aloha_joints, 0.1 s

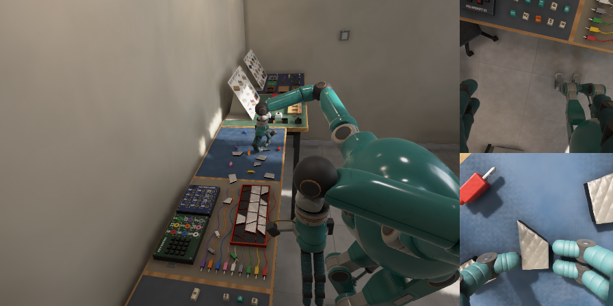R joints 84 115 -71 96 109 -73 -45, 421 -551 7, 0 1 -100, 67 74 1, 32, tips 0 -25 130, 12 24 131, -12 24 131. L joints 51 135 0 104 -44 99 -66, 368 378 266, 0 0 -100, 0 -100 0, 126, tips 0 75 145, 12 -74 147, -12 -74 147. Torso joints 350. Base. Camera 468 758 786, 9 -85 -52, -100 -5 -8
[0.883, 2.350, 0.000, 1.818, -0.770, 1.733, -1.145, 1.00, 0.000, 0.075, 0.145, 0.012, -0.074, 0.147, -0.012, -0.074, 0.147, 1.468, 2.002, -1.239, 1.683, 1.902, -1.276, -0.783, 0.25, 0.000, -0.025, 0.130, 0.012, 0.024, 0.131, -0.012, 0.024, 0.131, 0.350, 0.000, 0.000, 0.000]

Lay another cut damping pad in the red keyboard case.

[0.884, 2.350, 0.000, 1.818, -0.770, 1.733, -1.145, 1.00, 0.000, 0.075, 0.145, 0.012, -0.074, 0.147, -0.012, -0.074, 0.147, 1.467, 2.001, -1.240, 1.684, 1.901, -1.272, -0.783, 0.26, 0.000, -0.025, 0.130, 0.012, 0.024, 0.131, -0.012, 0.024, 0.131, 0.350, 0.000, 0.000, 0.000]
